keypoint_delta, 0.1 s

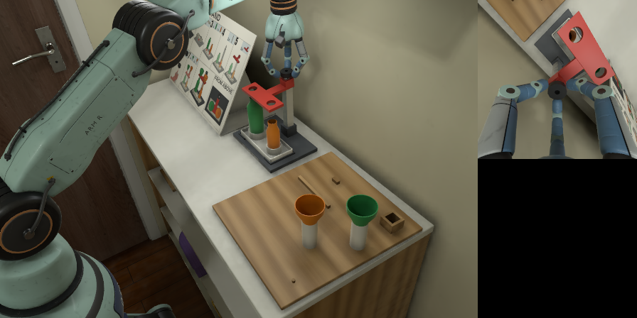R 63 502 920, 0 100 -1, -76 1 65, 34, tips 0 -25 146, 22 13 147, -22 12 147. Base. Camera 714, -7 65 76, 99 11 0

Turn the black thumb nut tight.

R500500500516501522484500478t500500500i500499500m500500500
